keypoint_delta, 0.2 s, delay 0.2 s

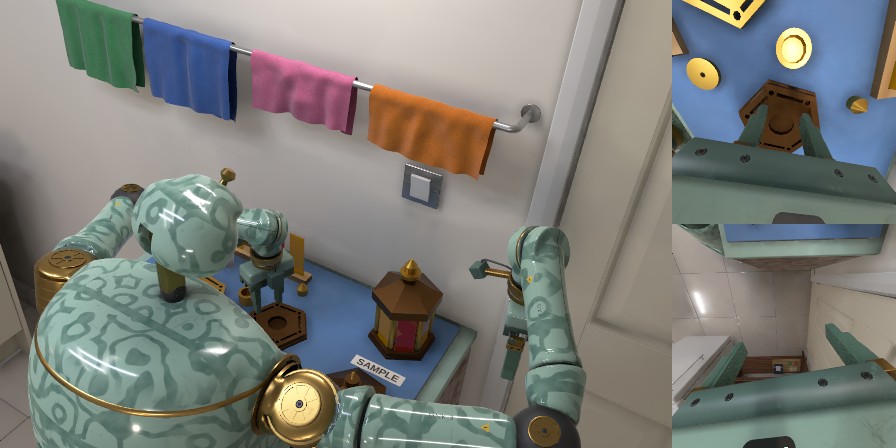R 333 845 799, 1 100 0, 33 0 94, 110. L -114 1055 1115, 0 100 0, 80 0 60, 45. Base. Camera 1119, 2 60 80, 100 -4 0

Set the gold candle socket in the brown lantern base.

R500500500 L462489542528499491471499509 B500500500
